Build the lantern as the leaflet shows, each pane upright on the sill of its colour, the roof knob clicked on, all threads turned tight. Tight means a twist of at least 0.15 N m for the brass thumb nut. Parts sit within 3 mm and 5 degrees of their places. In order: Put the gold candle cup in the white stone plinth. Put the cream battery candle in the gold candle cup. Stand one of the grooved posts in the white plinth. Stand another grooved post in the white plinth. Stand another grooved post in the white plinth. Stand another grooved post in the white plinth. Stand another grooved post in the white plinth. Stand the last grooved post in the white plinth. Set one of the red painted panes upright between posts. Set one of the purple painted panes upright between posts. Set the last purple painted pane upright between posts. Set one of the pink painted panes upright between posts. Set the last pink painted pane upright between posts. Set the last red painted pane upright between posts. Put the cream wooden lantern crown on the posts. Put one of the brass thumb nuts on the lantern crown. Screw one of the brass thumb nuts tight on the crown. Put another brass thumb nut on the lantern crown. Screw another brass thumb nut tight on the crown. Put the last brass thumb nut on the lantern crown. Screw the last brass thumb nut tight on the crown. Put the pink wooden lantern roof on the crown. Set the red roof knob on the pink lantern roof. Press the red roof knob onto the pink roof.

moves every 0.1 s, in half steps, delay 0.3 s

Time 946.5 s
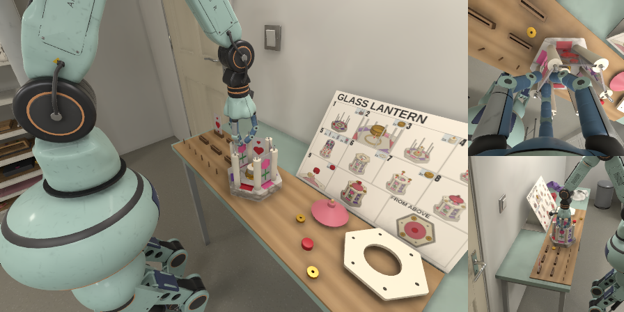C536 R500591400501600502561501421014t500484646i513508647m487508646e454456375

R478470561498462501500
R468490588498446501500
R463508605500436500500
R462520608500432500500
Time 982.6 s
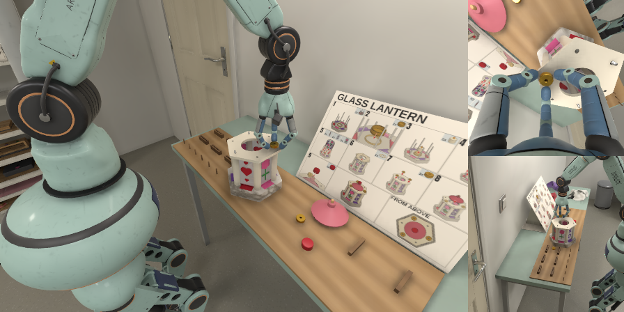C536 R523587383500600500408500540027t500479646i519511646m482511646e465461369

Rm500501500
R500502500500500500500t500503499i497498499m504498498
Rt500509497i491495496m510494495
R500500500500508500500m510495495
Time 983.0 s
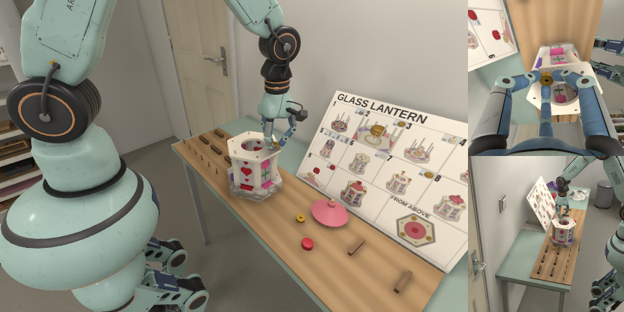C536 R523587383499600500400499499022t500480646i517509647m484509647e465461369

R500500500500550500500t500508497i490494495m511494495
R499500498500594500500i489494494m512494494
R499500498500614500500t500509496i488494494
R500500500500620500500t500510495i487493493m514493493
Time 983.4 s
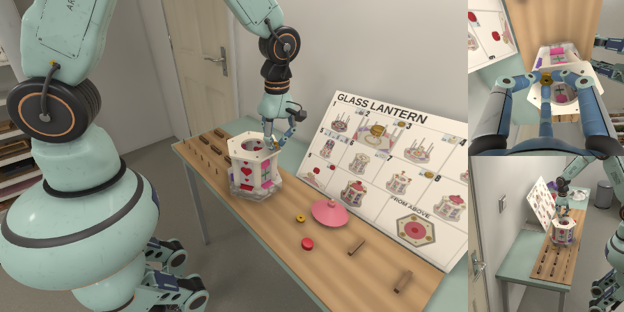C536 R523587383499600500401499515019t500483646i516509646m485508646e465461369

R500500500500618500500t500512495i485493492m515492492
R500500500500618500500t500512494i485492491m516492491
R498500501500618500500
R498500501500620500500
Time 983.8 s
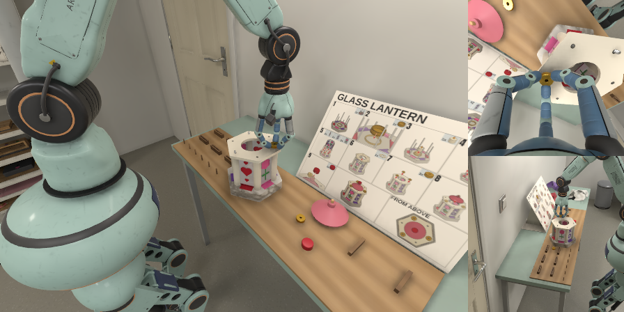C536 R524587383500600500449500586018t500483646i516509646m486508646e465461369

R498500501501618502500
R498500501501618502500
R500500500500618500500
R501500502500620500500
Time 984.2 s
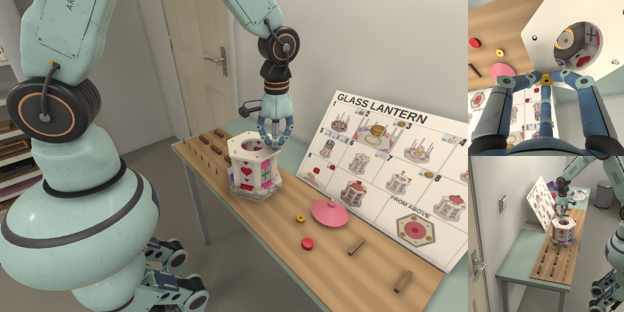C536 R523587383500600500535500594018t500483646i515508646m486508646e465461369

R499498503500620500500
R501500502500620500500
R501500502500618500500
R501498502502618499500i485493492
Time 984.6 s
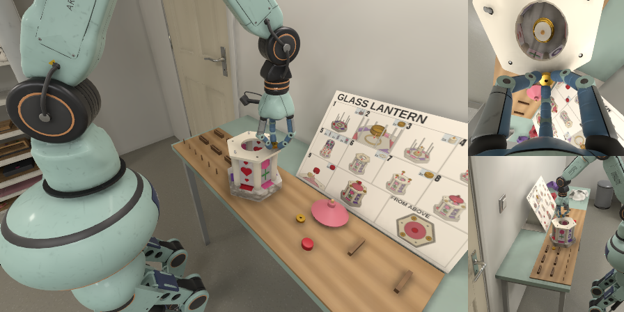C536 R523587383500600500595501531018t500483646i516508645m486508646e465461370

R501500502502616499500
R501500502500618500500
R503498501500620500500
R503500501500620500500
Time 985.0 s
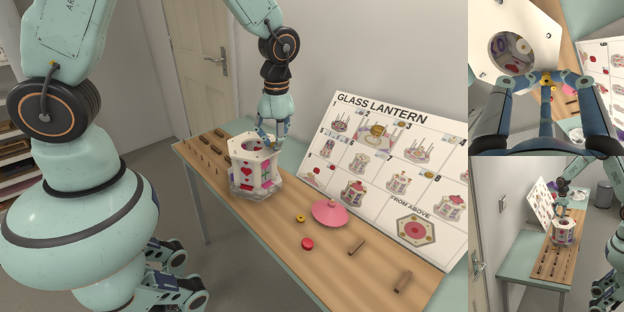C536 R523587383500600500589500455018t500483646i515509645m486508646e465461369

R503500501500618500500
R502498499500618500500
R502500499499618498500
R502500499499620498500t500509496i489494495m512495494
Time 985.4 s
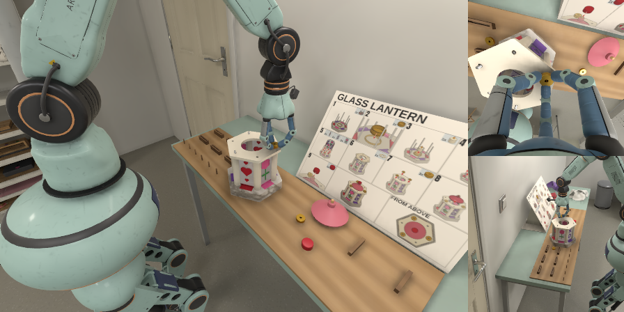C536 R523587383499600500508500400018t500483646i515509645m485508646e465462370

R502498499500616500500t500503499i496498498m504498498
R502500499500600500500t500499500i501500500m499500500
R502500499500520500500t500497500i502502500m497501500
R499500498500430500500t500496500i503502500m497501500
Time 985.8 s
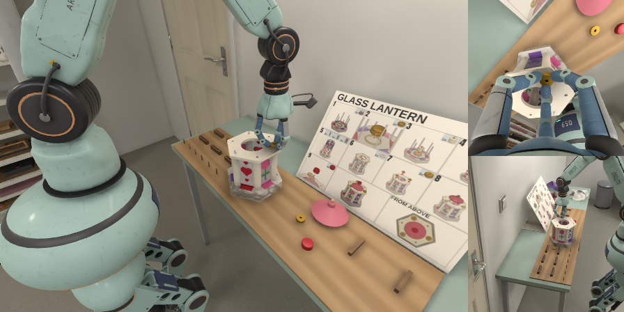C536 R523587383500600500435500424019t500483646i516509646m485508646e465461370

R499500498500390500500
R500500500500380500500i501500500
R500500500500380500500t500499500m499502500
R500500500500382500500t500499500i501500500m499502500
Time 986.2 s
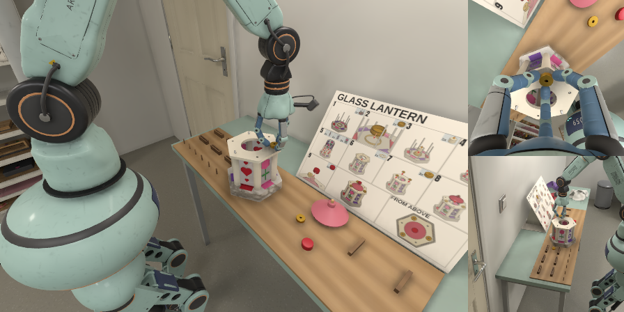C536 R523587383500600500449500414026t500479646i518511646m482510646e465461369

R500500500500382500500t500499500
R500500500500382500500t500499500m499501500
R500500500500382500500
R500500500500384500500
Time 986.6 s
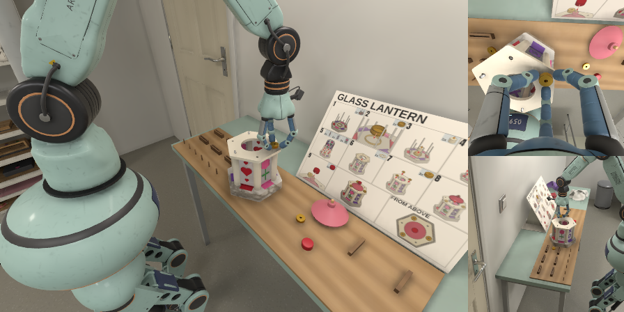C536 R523587383500600500537500407029t500478646i519511646m481511646e465461369

R500500500500382500500
R500500500500382500500
R500500500500380500500
R500500500500382500500
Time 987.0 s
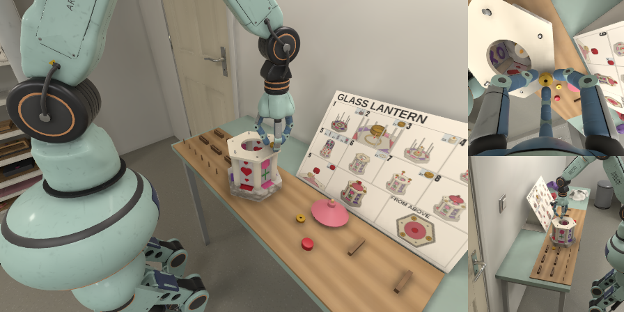C536 R523587383500600500595500470030t500477646i520511646m480512646e465461369

R500500500500382500500
R500500500500380500500
R500500500500382500500
R500500500500382500500
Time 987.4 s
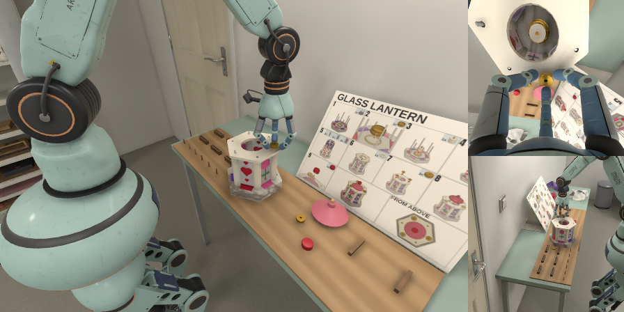C536 R523587383500600500588500547030t500477646i520511646m480512646e465461369

R500500500500384500500
R500500500500382500500
R500500500499380498500
R500500500499382498500
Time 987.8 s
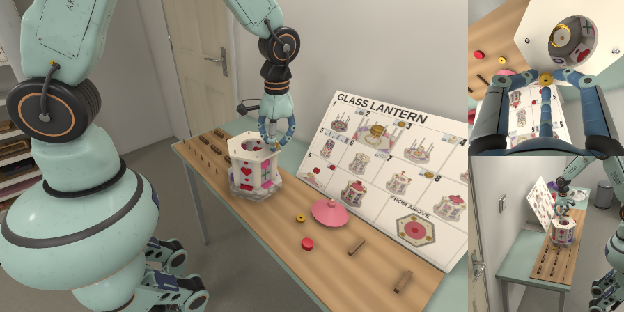C536 R523587383500600500518500598030t500477646i520511646m480512646e465461369

R500500500500384500500
R500500500500384500500t500504500i497498500m504497500
R500500500500382500500
R500500500500390500500
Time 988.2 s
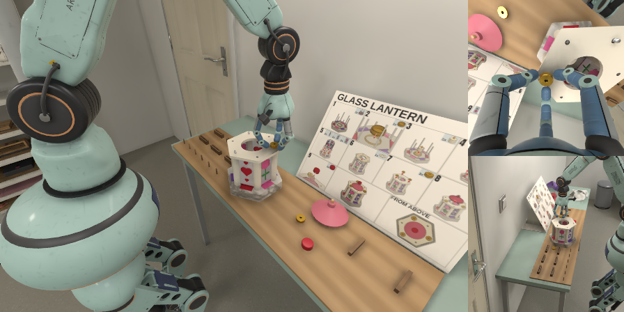C536 R523587383500600500434500575030t500477646i520511646m480512646e465461369

R500500500500432500500t500504501i497498501m504498500
R500500500499476498500i497498501m501500500
Rt500502500i501501500
Rt500504497i494496496m508496496
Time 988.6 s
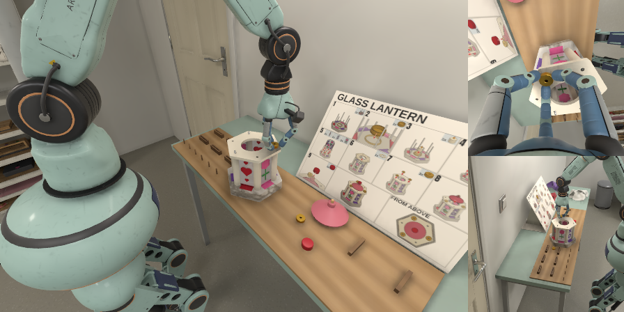C536 R523587383499600500400499500022t500481646i517510646m483509647e465461369

Rt500508495i488493493m514493493
hold
R500500500500528500500t500508496
R500500500500576500500i489493494
